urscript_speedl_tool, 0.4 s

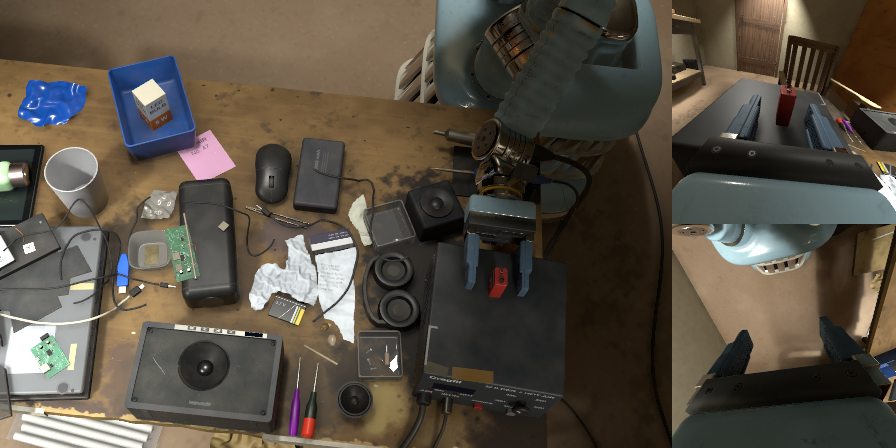R 161 798 1178, 0 100 0, -11 0 -99, 94. L 252 947 404, -14 2 -99, -99 0 14, 62. Camera 1092, 3 89 46, 100 -3 0

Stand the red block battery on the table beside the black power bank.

speedl(in_tool([0.000, 0.000, 0.000, 0.00, 0.00, 0.00]), a=5) # right
rq_move(0) # right
speedl(in_tool([0.001, 0.001, 0.001, 0.00, 0.00, 0.00]), a=5) # left
rq_move(195) # left
